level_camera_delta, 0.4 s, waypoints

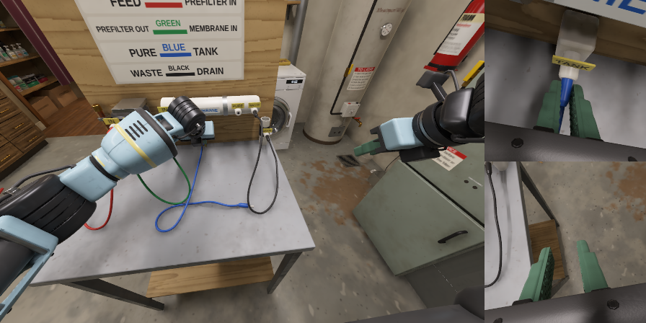R 292 238 292, -7 82 57, 99 0 12, 28. L -153 363 501, -7 81 58, 99 0 12, 12. Base. Head -7 43. Camera 441, 0 68 73, 100 0 0

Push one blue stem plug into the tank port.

R500500500 L500500500500500500516 E501500
